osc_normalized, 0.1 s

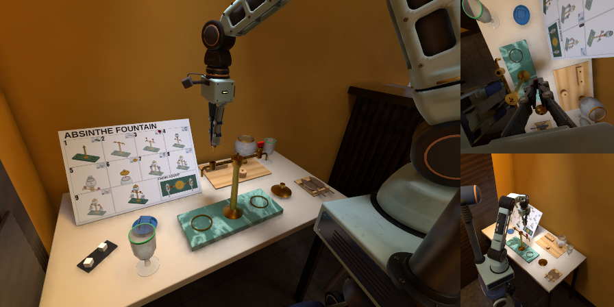R 424 317 274, 1 1 -100, 98 22 1, 7. Base. Camera -164 459 535, 84 -28 -46, -29 -96 6

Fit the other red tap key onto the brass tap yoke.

[-0.122, 0.031, 0.054, -0.006, 0.001, 0.013, 1.00, 0.000, 0.000, 0.000]
